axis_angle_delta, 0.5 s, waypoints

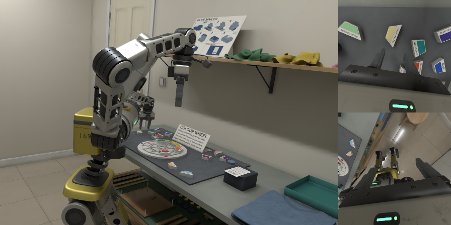R 283 -190 450, 0 0 -100, 0 -100 0, 110. L 73 792 73, -11 20 -97, 88 47 0, 51. Base. Camera 268 -1121 598, -1 98 -20, 100 3 9

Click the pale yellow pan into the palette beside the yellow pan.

right position: 0.0 0.0 0.0
left position: -3.7 3.5 -1.9; rotation: 0.25 0.15 -0.96 10.1
base: 0.0 0.0 0.0
